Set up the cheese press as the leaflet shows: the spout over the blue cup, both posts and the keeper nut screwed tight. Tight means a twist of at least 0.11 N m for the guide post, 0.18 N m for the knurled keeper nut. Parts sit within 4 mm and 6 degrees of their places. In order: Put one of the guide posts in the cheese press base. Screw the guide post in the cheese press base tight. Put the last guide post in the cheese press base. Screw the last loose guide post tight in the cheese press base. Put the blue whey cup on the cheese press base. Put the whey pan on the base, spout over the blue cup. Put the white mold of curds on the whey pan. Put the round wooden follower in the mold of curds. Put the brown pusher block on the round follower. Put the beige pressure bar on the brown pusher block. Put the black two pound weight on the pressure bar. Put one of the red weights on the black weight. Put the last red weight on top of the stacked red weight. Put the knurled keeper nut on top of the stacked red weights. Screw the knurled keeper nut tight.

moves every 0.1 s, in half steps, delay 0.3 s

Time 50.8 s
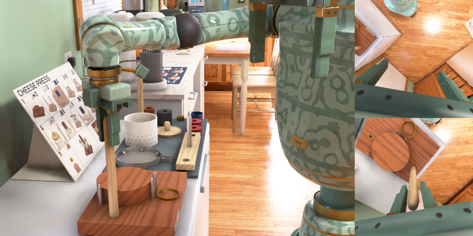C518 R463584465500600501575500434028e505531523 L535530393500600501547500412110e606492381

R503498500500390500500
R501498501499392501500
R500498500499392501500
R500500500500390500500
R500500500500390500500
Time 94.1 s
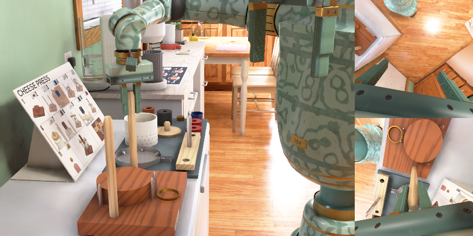C518 R471584517501600501405501470019e498519582 L535530393500600501547500412110e606492381

R503500500500612500500
R503498500500612500500
R503498500500612500500
R503498500500610500500
R503498500500610500500
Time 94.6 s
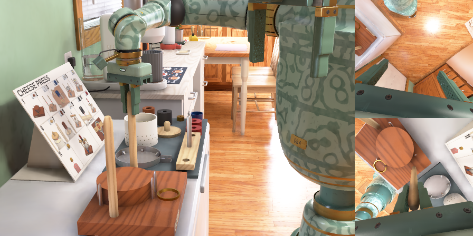C518 R470584517501600501424500566019e498523583 L535530393500600501547500412110e606492381

R503498500501612499500
R503498500501612499500
R503498500500612500500
R503498500500612500500
R503498500501612499500
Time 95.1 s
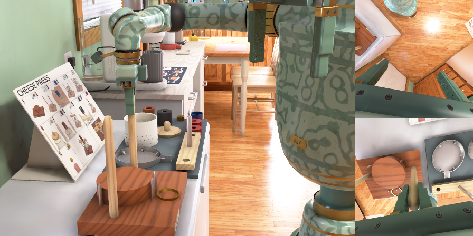C518 R470584517501600501516499599019e498528583 L535530393500600501547500412110e606492381

R503498500501610499500
R503498500501610499500
R503498500501612499500
R503498500501612499500
R503500500501612499500
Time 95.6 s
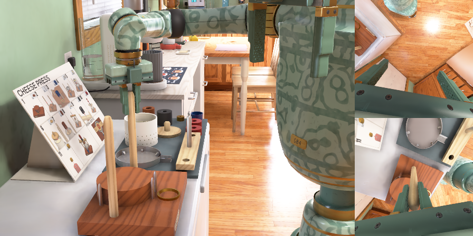C518 R471584517501600501592499539019e498533583 L535530393500600501547500412110e606492381

R503500500501614499500
R503500500500588497500
R503500500500544497500
hold
hold
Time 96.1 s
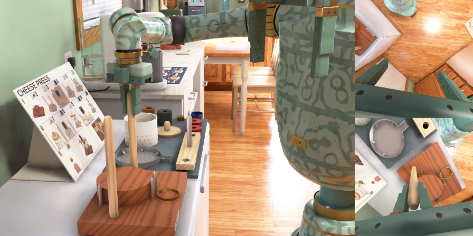C518 R471584517500600501582500443020e499538582 L535530393500600501547500412110e606492381

R501500501499502499540
R501500501499502499540
R503500500500500500540
R501498499500500500510
R500498500
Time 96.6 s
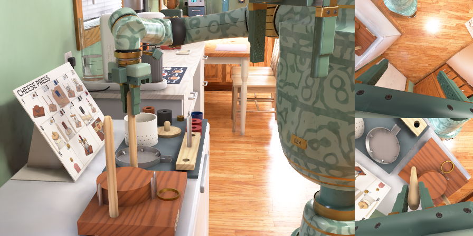C518 R471584517501600501575500434039e499539582 L535530393500600501547500412110e606492381

hold
R503496503
R508482511500496500500
R515468527500490500500
R529476556500480500500
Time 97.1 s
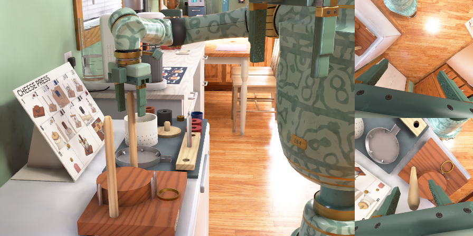C518 R471584517501600501575500434064e499539582 L535530393500600501547500412110e606492381

R544492583500472500500
R552506597500472500500
R553512601500474500500
R553514601500474500500
R555514600501474499500
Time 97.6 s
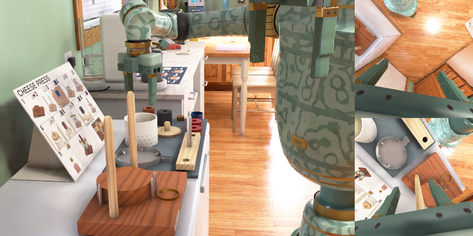C518 R478580530501600500585500447064e503536593 L535530393500600501547500412110e606492381

R553518601501474499500
R549520603501474499500
R543524603503474500500
R542526601503474500500
R541530603500474500500
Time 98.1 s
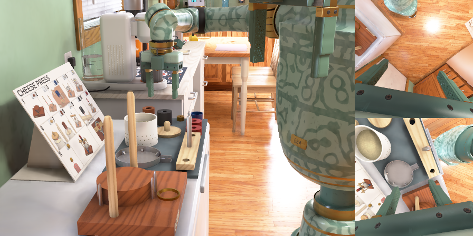C518 R492584556501600500595500468064e521534619 L535530393500600501547500412110e606492381

R538532602500476500500
R535534602501476499500
R535536602501474499500
R531538601500474500500
R529538602500474500500e569470508
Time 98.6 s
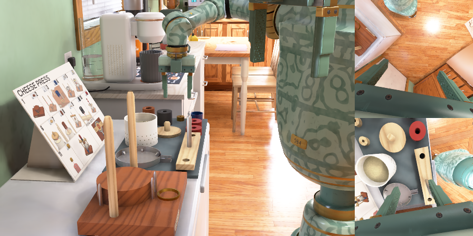C518 R503592583500600500600500491064e547522634 L536530393500600501547500412110e606492381

R529540602501474499500
R529540602501474499500
R528542601500474500500
R525542601501474501500
R525542601501474501500
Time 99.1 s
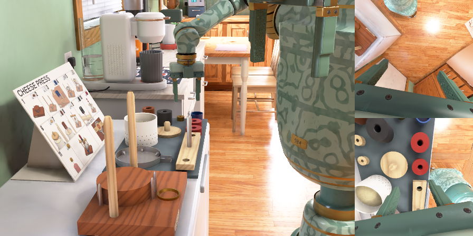C518 R511602610501600500599499515064e566513638 L536530393500600501547500412110e606492381

R524544599500474500500e511512503
R522544595500476500500 L500500500
R520540587501478499500
R516530568503482500500
R510520548501486501500
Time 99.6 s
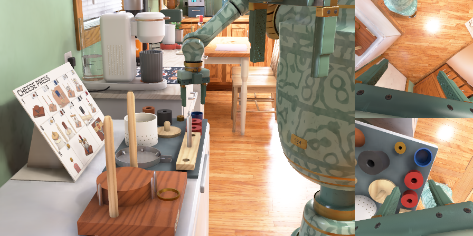C518 R518614636501600500593499538064e572512638 L536530393500600501547500412110e606492381

R505510526
hold
hold
hold
R501522496
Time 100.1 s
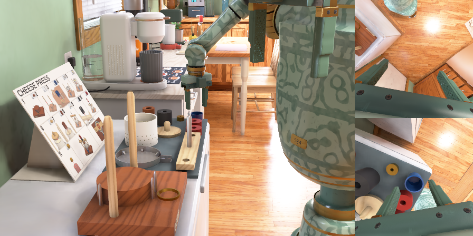C518 R521620650501600500587499549064e571515638 L535530393500600501547500412110e606492381

R503544494
R501552496
R500544497
R501524499e487520501
R501506499
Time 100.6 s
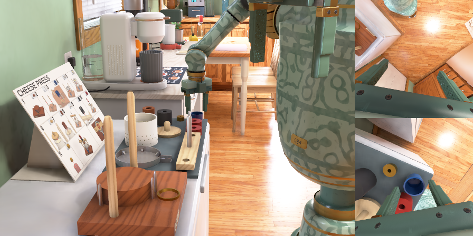C518 R521626649501600500587499549064e568517638 L536530393500600501547500412110e606492381

hold
hold
R500500500500500500460
R500500500500500500460
R500500500500500500460
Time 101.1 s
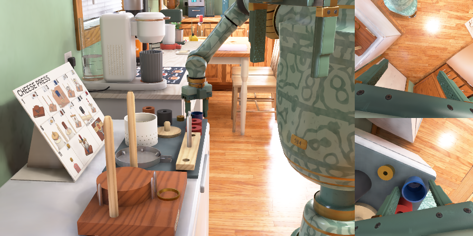C518 R521631649501600501587499549064e566520639 L536530393500600501547500412110e606492381

R500500500500500500490
R500496500500500500490
R501476499500498500490
R500450494500496500500
R499426479500494500500
R494414459499492499500
R490414438499492499500e533462493
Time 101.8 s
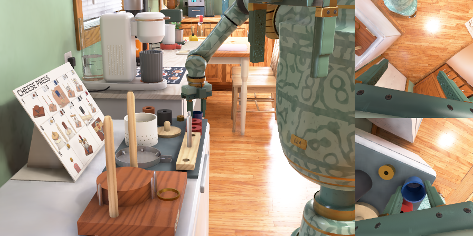C518 R521629649501600501587499549046e567519639 L535530393500600501547500412110e606492381

R489424422499492499500
R486436411500488500500
R485446404500484500500
R485454398499484499500
R483460394499486499500
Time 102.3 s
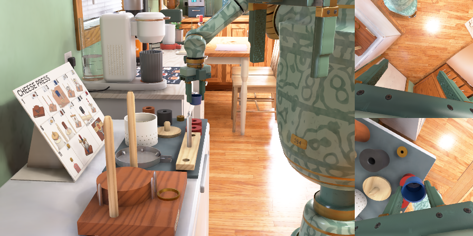C518 R519609637501600501584499554046e575509637 L535530393500600501547500412110e606492381

R483466394499488499500e469512502
R484472391499488501500
R484474391499490501500
R484476391499490499500
R484478391499490499500
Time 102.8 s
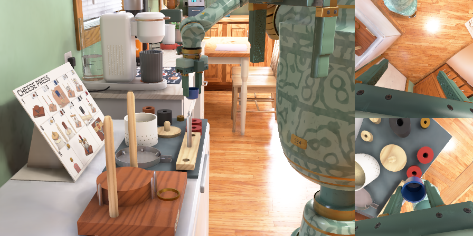C518 R514597610501600501576498565046e571506636 L535530393500600501547500412110e606492381

R484480391499490501500
R484482391499490501500
R484486391499490499500
R482488389499490499500
R482490389499490501500
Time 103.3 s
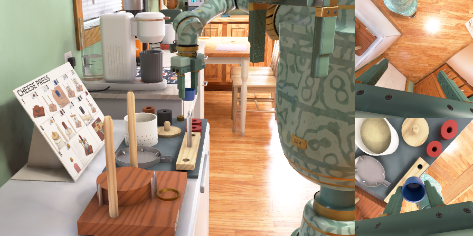C518 R510591581500600501569499572046e552516635 L535530393500600501547500412110e606492381

R484492388499490501500e397574419
R484494388500490500500e401556406
R484496388500490500500
R484500388499490499500
R482502389497488500500
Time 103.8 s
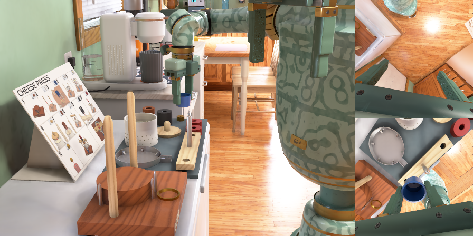C518 R505588552501600501562499578046e524538621 L535530393500600500547500412110e606492381

R484504391499488501500
R484512391499488501500
R484520391499486501500
R485532395497484500500e475506405
R485544401497484500500
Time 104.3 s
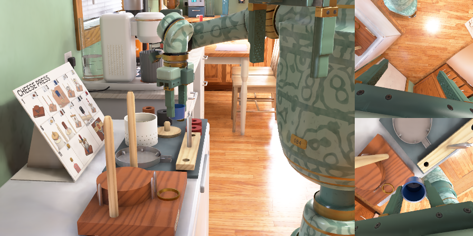C518 R500588523501600501554498584046e505546593 L535530393500600500547500412110e606492381

R486562411499486501500e494518419
R489578425499488501500e501526432
R492588446497490500500e509536452
R495590466497492500500
R497576483497494503500e513532485
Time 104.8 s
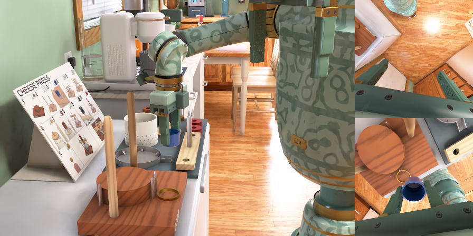C518 R496598496501600502543498590046e498549567 L535530393500600501547500412110e606492381

R500556494499494501500e506516494
R500530500e501506501
Re501502504
hold
hold
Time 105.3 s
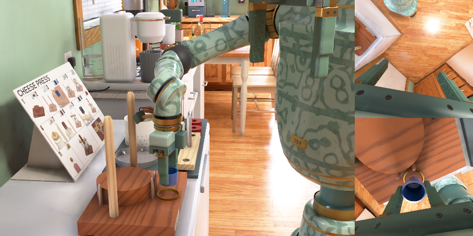C518 R495618487500600501536499593046e501556558 L535530393500600501547500412110e606492381

hold
hold
R500510503499500501500
R500520503499500504500
R499528501
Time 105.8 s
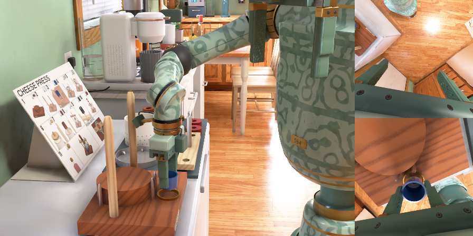C518 R494620487501600501536499593046e501557558 L535530393500600501547500412110e606492381

R500528500
R500518500
hold
hold
R501502501500500500518
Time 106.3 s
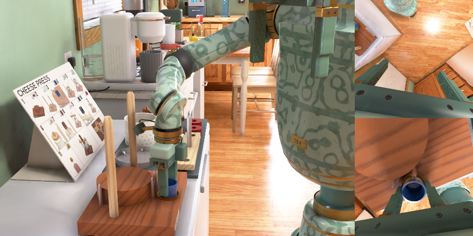C518 R494625487499600500535500593046e502559558 L535530393500600501547500412110e606492381

hold
hold
hold
R501486501
R506466503
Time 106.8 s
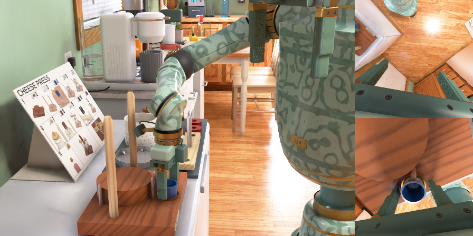C518 R494626488499600501535500593064e502560558 L535530393500600501547500412110e606492381

R518452516500496500500
R539448535499492499500
R557460553499490499500
R565478570501492499500
R552494586501492499500
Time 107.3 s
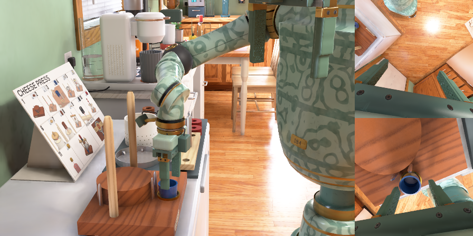C518 R497619490499600500534500594064e501557560 L535530392500600501547500412110e606492381

R527500597501490499500
R502500603501490499500
R485498606501490499500
R473498604501492499500
R466500600501492499500
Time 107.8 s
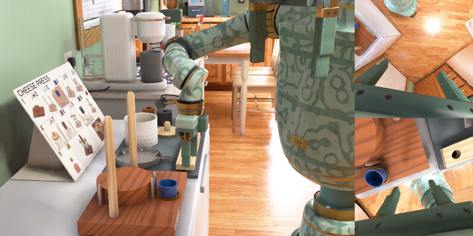C518 R508614510499600500526501597064e502554580 L535530393500600501547500412110e606492381

R462504598501490499500
R460506597501488499500
R460516591501490499500
R463530583500492500500
R473538562500494500500
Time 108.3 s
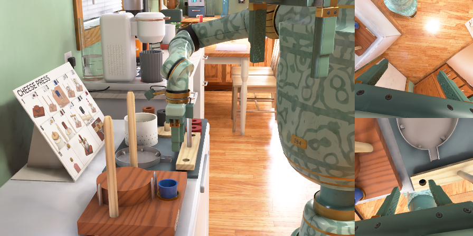C518 R500615537501600500517500598064e512547605 L535530393500600501547500412110e606492381

R487538535
R497528514
R499512504
R500502500500498500500
hold
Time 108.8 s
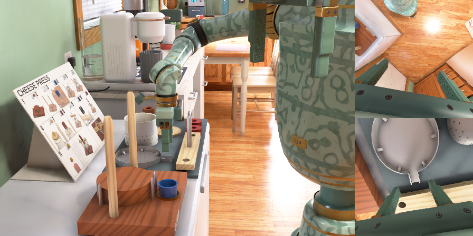C518 R494623553501600500512500599064e520544616 L535530393500600501547500412110e606492381

hold
hold
R501520499501502501477
R501542499501504501500
R503548500
R501540501
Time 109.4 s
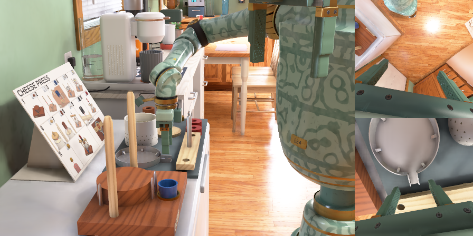C518 R493624553501600500511500599064e520544615 L535530393500600501547500412110e606492381

R501522501
hold
R500500500
hold
R500500500500500500460
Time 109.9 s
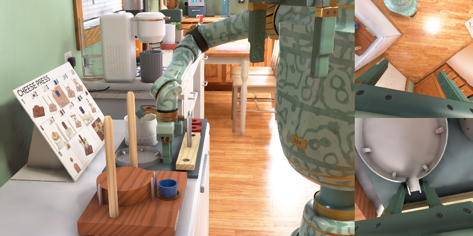C518 R494634553501600501513499599041e519549613 L535530393500600501547500412110e606492381

hold
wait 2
R501494499
R503474500
R500448500
R500422500
